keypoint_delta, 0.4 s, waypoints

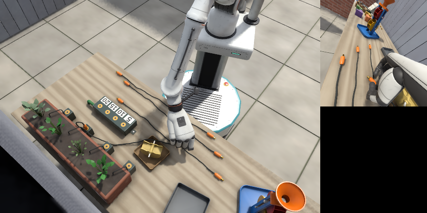R 124 1059 505, 0 100 -1, 33 -1 -95, 13, tips 24 42 155, 24 91 157, 9 61 105, -14 57 94, -30 55 84. Base. Camera 1086, 1 83 55, 100 -1 0

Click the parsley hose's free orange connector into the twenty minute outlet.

R500510497t500500500i500499500m500500500r500500500l500500500 B500500500
